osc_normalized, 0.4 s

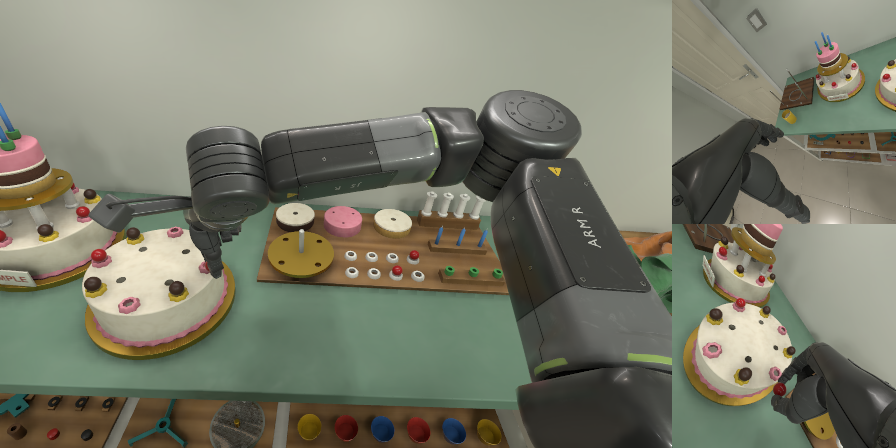R 524 -125 126, 0 0 -100, 100 -5 0, 7, tips 15 30 125, 16 61 126, 7 45 64, -10 42 58, -22 41 52. L 462 373 356, 0 0 -100, -100 0 0, 96, tips 15 12 123, 21 -106 124, 4 -106 125, -13 -107 122, -28 -104 102. Base. Head -35 30. Camera 140 -51 476, 63 -50 -59, -57 -82 8

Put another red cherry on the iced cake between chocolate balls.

[0.087, 0.594, 0.035, -0.003, 0.004, 0.151, 1.00, 0.007, 0.004, -0.001, -0.007, 0.007, 0.002, 0.000, 0.000, 0.000, 0.001, 0.007, -0.007, 0.000, 0.000, 0.000, 0.000, 0.003, -0.001, 0.000, 0.000, 0.000, -1.00, 0.000, 0.000, 0.000, 0.000, 0.000, 0.000, 0.000, 0.000, 0.000, 0.000, 0.000, 0.000, 0.000, 0.000, 0.000, 0.000, 0.000, 0.000, 0.000, 0.000]
